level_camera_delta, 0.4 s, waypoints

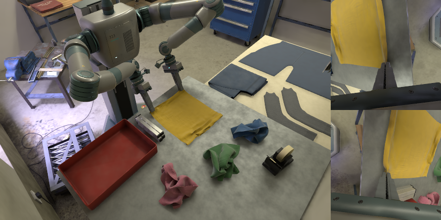R -121 857 804, 34 87 -35, 61 -49 -62, 3. L 49 859 972, 32 89 -32, -63 46 63, 2. Base. Camera 887, -4 73 68, 100 5 0

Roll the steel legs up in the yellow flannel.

R499500499500500500531 L500500500500500500534 B500500500
